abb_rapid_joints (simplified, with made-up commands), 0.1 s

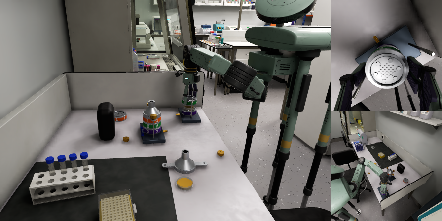R joints -48 110 68 130 60 93 -42, 525 -131 900, 0 0 -100, -71 -71 0, 79. Torso joints 553. Base. Camera 957 966 1312, -25 -89 -38, -97 26 1
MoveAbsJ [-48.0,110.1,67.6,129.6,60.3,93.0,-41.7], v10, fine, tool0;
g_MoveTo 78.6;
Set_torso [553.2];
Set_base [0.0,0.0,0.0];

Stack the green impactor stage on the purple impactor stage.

MoveAbsJ [-47.9,109.8,68.6,130.5,61.2,92.3,-42.1], v40, fine, tool0;
g_MoveTo 68.9;
Set_base [-0.1,-0.1,0.0];
